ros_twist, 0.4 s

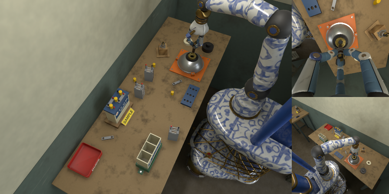R 434 -78 179, 1 0 -100, 80 -60 1, 17, tips 0 -16 146, 15 8 146, -14 8 146. Base. Camera 121 774 1043, 32 -42 -85, -81 -59 -2

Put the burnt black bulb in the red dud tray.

twist: {linear: {x: 0.001, y: -0.001, z: 0.036}, angular: {x: 0.00, y: 0.00, z: 0.00}}
gripper: {position: 0.002}
thumb: {thumb_x: 0.000, thumb_y: 0.000, thumb_z: 0.000}
index: {index_x: 0.000, index_y: 0.000, index_z: 0.000}
middle: {middle_x: 0.000, middle_y: 0.000, middle_z: 0.000}
cmd_vel: {linear: {x: 0.000, y: 0.000}, angular: {z: 0.000}}
